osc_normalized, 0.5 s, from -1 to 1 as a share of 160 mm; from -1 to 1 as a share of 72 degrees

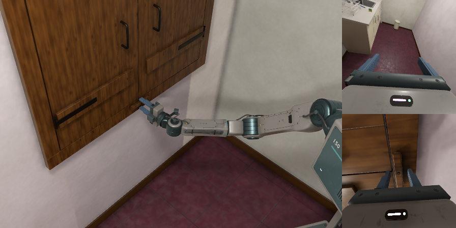R 662 -750 823, 53 -85 0, 0 0 -100, 48. L 415 609 1389, 84 32 -43, 44 -87 21, 110. Camera 953 559 2143, -22 -66 -72, -96 26 5

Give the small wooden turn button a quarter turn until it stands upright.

[0.010, -0.011, -0.002, 0.000, 0.000, 0.000, 0.85, 0.000, 0.000, 0.000, 0.000, 0.000, 0.000, -1.00]
